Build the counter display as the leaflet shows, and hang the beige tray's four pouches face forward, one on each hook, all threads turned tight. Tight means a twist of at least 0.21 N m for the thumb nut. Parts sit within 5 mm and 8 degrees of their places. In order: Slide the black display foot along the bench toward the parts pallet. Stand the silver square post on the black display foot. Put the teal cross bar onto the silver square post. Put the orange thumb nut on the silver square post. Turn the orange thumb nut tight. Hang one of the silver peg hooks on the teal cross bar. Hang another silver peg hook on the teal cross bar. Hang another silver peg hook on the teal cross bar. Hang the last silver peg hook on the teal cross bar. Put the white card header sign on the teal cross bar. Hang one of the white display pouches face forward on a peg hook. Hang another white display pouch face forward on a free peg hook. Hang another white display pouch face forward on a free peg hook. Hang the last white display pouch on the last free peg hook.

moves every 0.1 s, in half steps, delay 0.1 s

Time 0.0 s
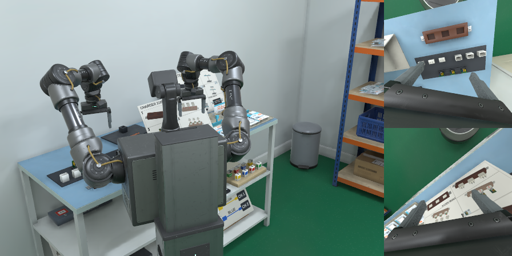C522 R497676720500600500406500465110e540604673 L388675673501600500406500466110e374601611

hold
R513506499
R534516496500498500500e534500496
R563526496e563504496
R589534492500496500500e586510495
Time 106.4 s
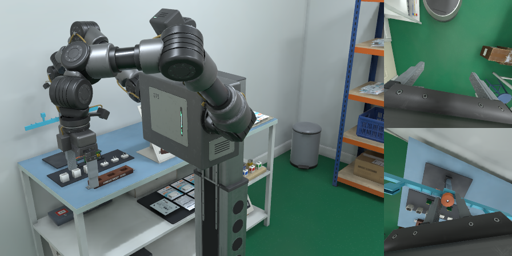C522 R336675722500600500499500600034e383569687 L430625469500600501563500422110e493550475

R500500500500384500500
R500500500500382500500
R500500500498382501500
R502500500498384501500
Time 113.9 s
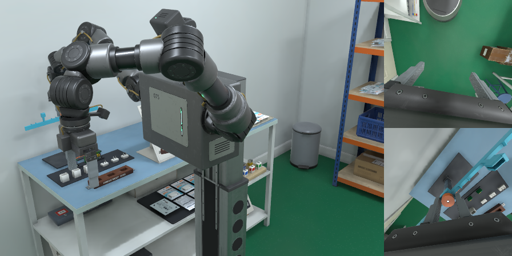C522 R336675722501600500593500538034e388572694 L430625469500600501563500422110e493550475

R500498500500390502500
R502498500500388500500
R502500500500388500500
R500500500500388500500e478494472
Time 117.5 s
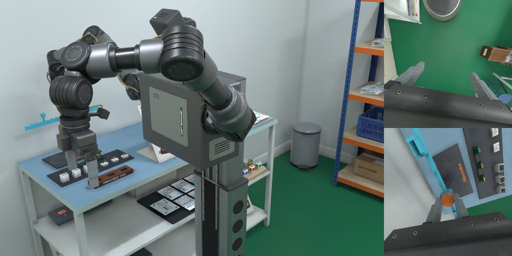C522 R336675722500600500553501415028e393580703 L430625469500600501563500422110e493550475

R500500500498536500500
R500500500500534500500
R500500500500526500500
R502500500498518500500
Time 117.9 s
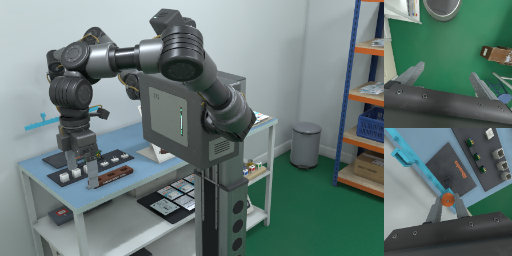C522 R336675722500600500532500405028e393581704 L430625469500600501563500422110e493550475

R500500500500494500500
hold
hold
hold
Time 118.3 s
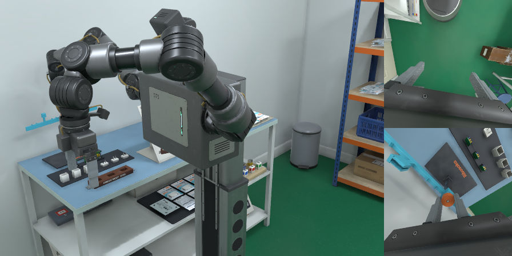C522 R336675722500600500533500406028e393581704 L430625469500600501563500422110e493550475

hold
R500500500500510500500
R500500500500520500500
R500500500500526500500
R500500500500524500500
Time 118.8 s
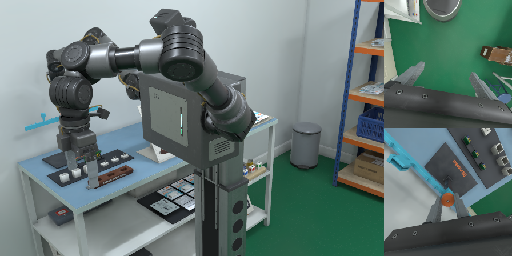C522 R336675722500600500525500403028e393582705 L430625469500600501563500422110e493550475

R500500500500518500500
hold
hold
R500500500500516500500
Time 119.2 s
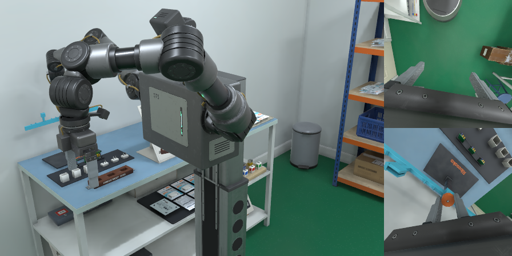C522 R336675722500600500516500401028e393582705 L430625469500600501563500422110e493550475

R500500500500528500500
R500500500500524500500
hold
hold
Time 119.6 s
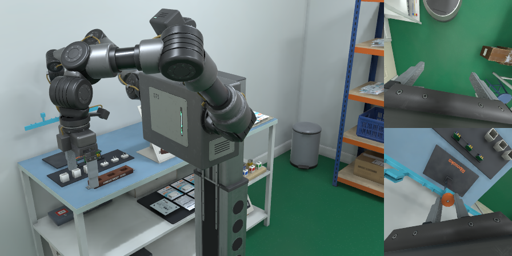C522 R336675722500600500503500400028e393583705 L430625469500600501563500422110e493550475

R500500500500496500500
R500500500500492500500
hold
R502500499500496500510
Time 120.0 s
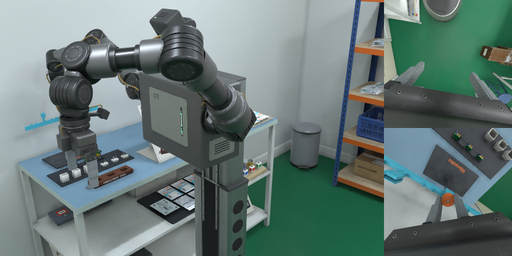C522 R336675722500600500506500400028e393583705 L430625469500600501563500422110e493550475

R502500499500498500506
hold
R500500500
R500496500
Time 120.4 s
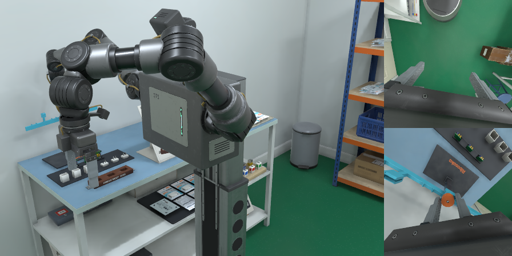C522 R336675722500600500507500400034e393583705 L430625469500600501563500422110e493550475

R500476500
R506454500500498500500
R530450495500484500500
R556464492500470500493
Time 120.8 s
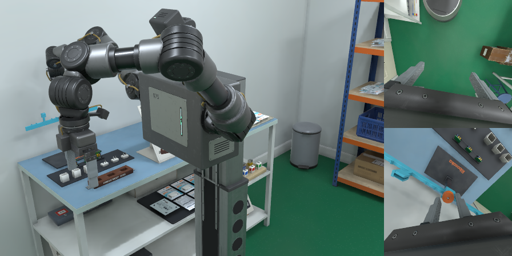C522 R338668722500600500511500401034e396578705 L430625469500600501563500422110e493550475

R570488491500462500500
R570508491500460500488
R565524490498460500500
R561534489498460500486
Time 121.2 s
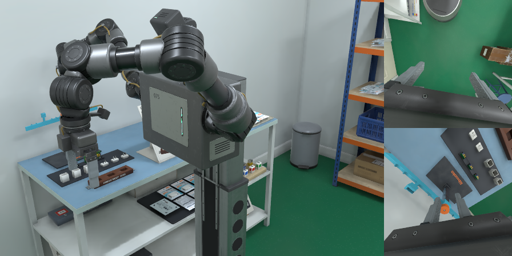C522 R352669720500600500538500407032e408572709 L430625469500600501563501422110e493550475

R559542486500460500500
R555542487500464500500
R546534489500470500500
R533524492500478500500
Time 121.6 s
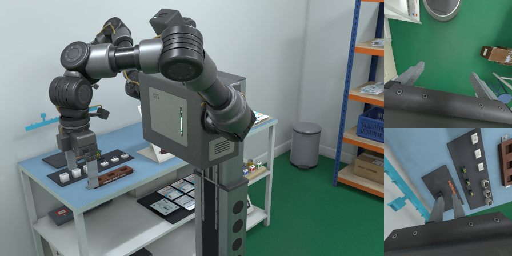C522 R363677718500600500560500420020e415572713 L430625469500600501563500422110e493550475

R518514494500488500500
hold
hold
hold
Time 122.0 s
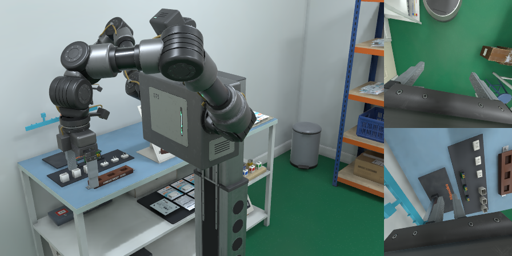C522 R365679717500600500564500423020e416572713 L430625469500600501563500422110e493550475

hold
B498500496
B490500485
B480501469
R506500508 L504496507 B470501453
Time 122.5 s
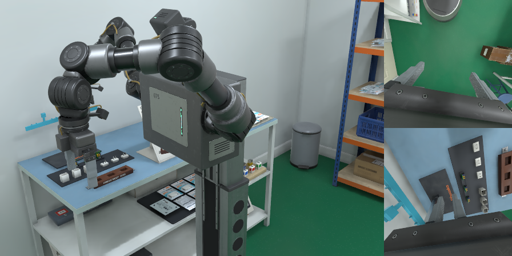C522 R369678722500600501562500421020e424572719 L428626472500600501561501421110e492550478

R509500513 B462502441
L506494510 B456503433
R505500503 B454503428
R503498497 B453503428
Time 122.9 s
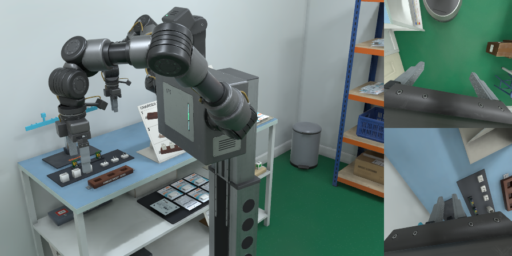C522 R409679754500600500547500412020e464572742 L421625498500600501546500411110e483550493

L501500496 B457503435
B462502442
B470502454
R495500497 L497502495 B479501468
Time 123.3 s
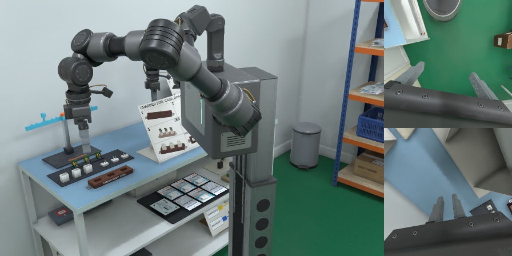C522 R455679779500600500530500405020e503572755 L419624524500600500529500404110e479550507

B489501485
R489498493 L496504493
hold
R495498497
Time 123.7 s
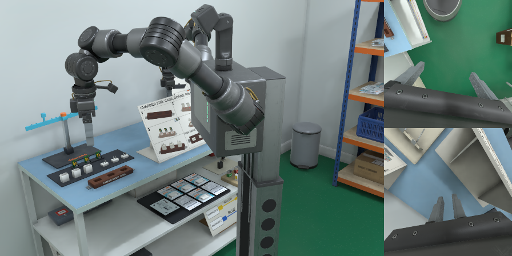C522 R464679782500600500526500403020e509572757 L420625530500600500525500403110e480550508

L502500500
hold
hold
hold
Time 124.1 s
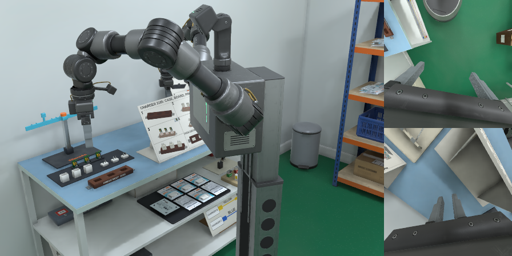C522 R464679782500600500526500403020e509572757 L420625530500600500525500403110e480550508

hold
hold
hold
R518504519500498500500
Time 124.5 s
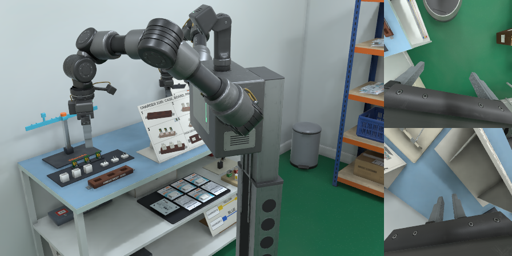C522 R464678782500600500526500403020e509572757 L419625529500600501525500403110e479550508

R534508538500494500500
R551512559500490500500
R560518571500484500500
R568526581500476500500
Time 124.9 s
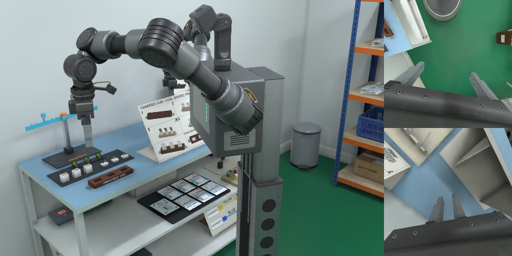C522 R471680791500600500531500405020e511573757 L419625530500600501525500403110e479550508

R570534582500470500500
R569542578500466500500
R568550573500464500500
R567560563502466500500
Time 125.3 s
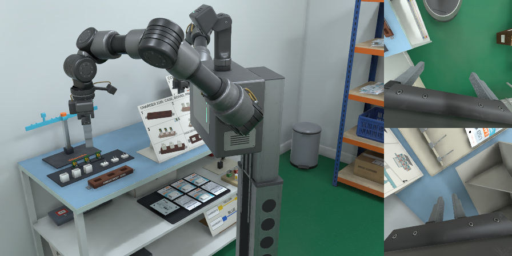C522 R485688807500600499550499414020e509581761 L419625530500600501525500403110e479550508

R565570552502468500500
R560578532502474500500
R554582514502482500500
R541570500502490500500
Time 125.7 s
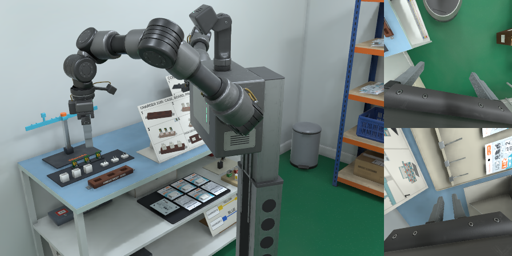C522 R497702817500600499567500426020e510594765 L419625530500600501525500403110e479550508

R530552495
R516526496
hold
hold
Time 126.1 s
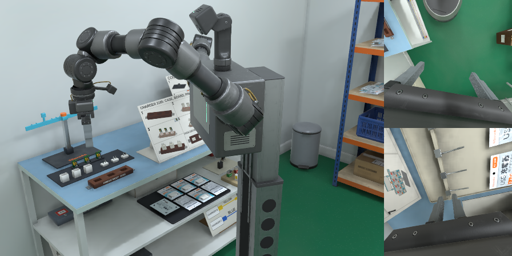C522 R503712816499600500569500428020e511599765 L419625530500600501525500403110e479550508

hold
hold
R498522500499500498500
R498542500499498498500
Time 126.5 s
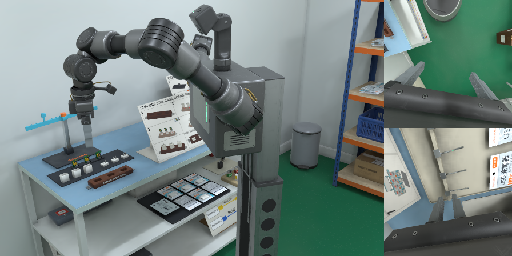C522 R503713816500600500569500428020e510600766 L419625530500600501525500403110e479550508

R496554501499498498500
R500544502
R498528500
hold
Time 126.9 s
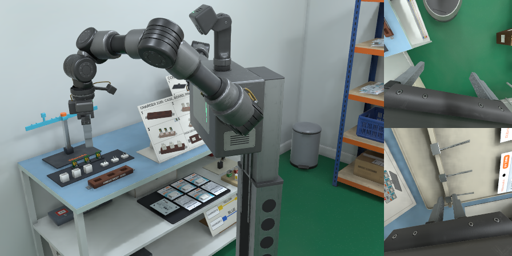C522 R502722816501600499570498428020e508608767 L419625530500600500525500403110e479550508

hold
hold
hold
R500500500500500500479
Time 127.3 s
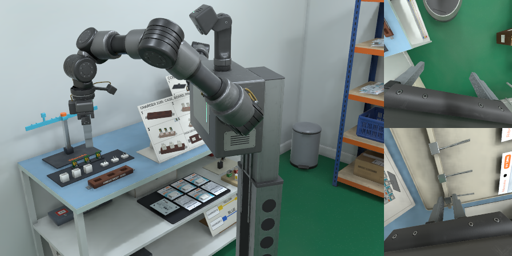C522 R502722816501600499570499428020e508608767 L419625530500600501525500403110e479550508

hold
hold
R500500500
R500498500
R500486500
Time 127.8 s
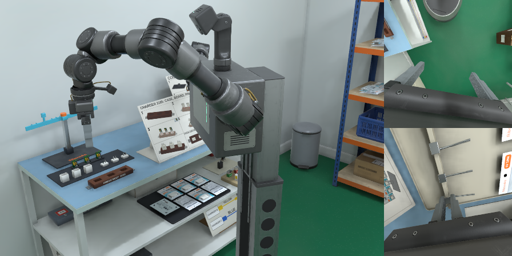C522 R502722816501600499570499428013e508608767 L419625530500600501525500403110e479550508

R500474500
R500468500
R498470500
R500480500
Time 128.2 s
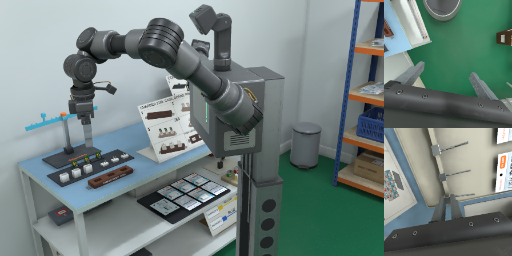C522 R502717816501600499570499428013e509603766 L419625530500600501525500403110e479550508

hold
hold
R500500500
hold
